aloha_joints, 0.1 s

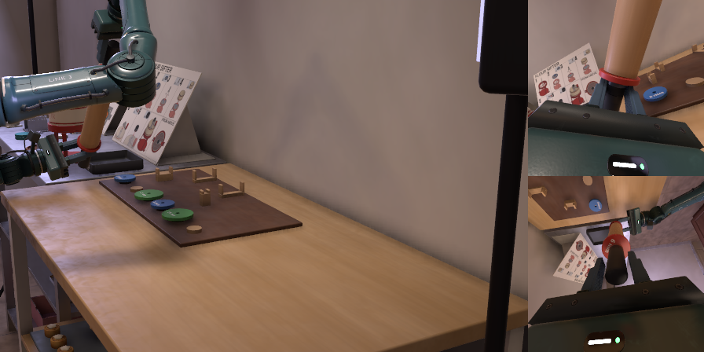R joints 97 47 -61 86 -76 87 162, 538 -189 354, 32 54 -78, -88 48 -3, 42. L joints 24 -5 -17 74 -79 18 -135, 647 -13 101, 80 -57 19, -35 -70 -62, 30. Torso joints 392. Base. Camera -820 -1267 508, 86 44 -25, 45 -89 0
[0.427, -0.093, -0.289, 1.291, -1.373, 0.310, -2.362, 0.27, 1.697, 0.826, -1.062, 1.494, -1.318, 1.525, 2.828, 0.38, 0.392, 0.000, 0.000, 0.000]

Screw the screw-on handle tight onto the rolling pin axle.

[0.425, -0.096, -0.287, 1.294, -1.369, 0.309, -2.355, 0.16, 1.697, 0.823, -1.057, 1.489, -1.317, 1.536, 2.758, 0.38, 0.392, 0.000, 0.000, 0.000]
